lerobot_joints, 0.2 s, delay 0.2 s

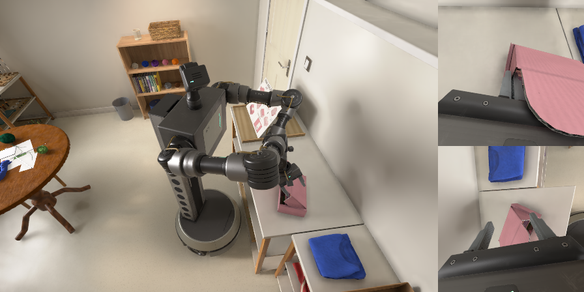R joints 112 8 -113 111 -69 -16 62, 562 -77 264, 50 0 -87, -68 -62 -39, 77. L joints 92 10 -124 117 -76 -48 30, 528 143 120, 63 6 -78, 12 -99 2, 2. Torso joints 776. Base. Camera 476 -693 1127, -29 63 -72, 93 37 -5
{"right_j1.pos": 112.2, "right_j2.pos": 8.5, "right_j3.pos": -113.5, "right_j4.pos": 110.8, "right_j5.pos": -69.2, "right_j6.pos": -15.6, "right_j7.pos": 62.3, "right_grip.pos": 70, "left_j1.pos": 92.4, "left_j2.pos": 9.7, "left_j3.pos": -124.0, "left_j4.pos": 116.8, "left_j5.pos": -75.8, "left_j6.pos": -48.4, "left_j7.pos": 29.6, "left_grip.pos": 2, "t1.pos": 775.6, "forward.pos": 0.0, "left.pos": 0.0, "turn_left.pos": 0.0}

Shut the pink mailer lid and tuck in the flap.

{"right_j1.pos": 109.7, "right_j2.pos": -1.5, "right_j3.pos": -107.7, "right_j4.pos": 95.3, "right_j5.pos": -70.5, "right_j6.pos": -6.2, "right_j7.pos": 90.2, "right_grip.pos": 100, "left_j1.pos": 92.4, "left_j2.pos": 9.8, "left_j3.pos": -123.9, "left_j4.pos": 116.8, "left_j5.pos": -75.5, "left_j6.pos": -48.5, "left_j7.pos": 29.2, "left_grip.pos": 0, "t1.pos": 775.4, "forward.pos": -0.1, "left.pos": 0.0, "turn_left.pos": 0.0}
